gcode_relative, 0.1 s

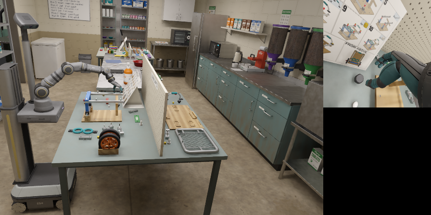R 646 117 128, 1 0 -100, 88 -48 1, 50, tips 13 8 104, 18 70 105, 3 70 105. Base. Camera 633 -1858 831, 19 90 -38, 98 -18 8

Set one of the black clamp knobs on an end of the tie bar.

G91 G1 X0.0 Y0.2 Z-9.8 A0.0 B0.0 C0.0 S50.0
